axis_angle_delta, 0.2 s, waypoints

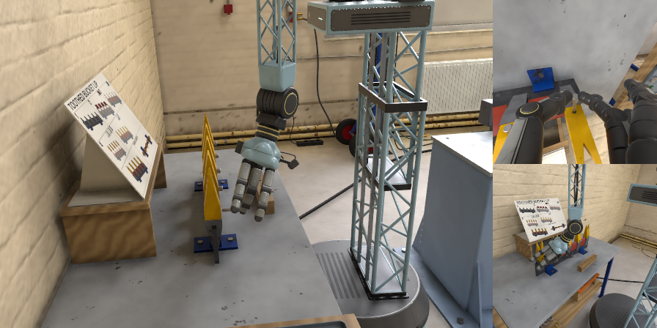R 429 510 147, 35 33 -88, -7 94 33, 8, tips 0 -16 175, 30 95 176, 0 15 177, -30 107 171. Camera 425 1503 660, -1 -93 -37, -100 2 -4

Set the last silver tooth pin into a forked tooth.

position: 1.0 0.1 0.1; rotation: 0.46 -0.77 0.45 0.1; gripper: 0.0; thumb: 0.0 1.8 -0.8; middle: 0.0 -2.8 -1.4; ring: 0.0 0.1 0.0
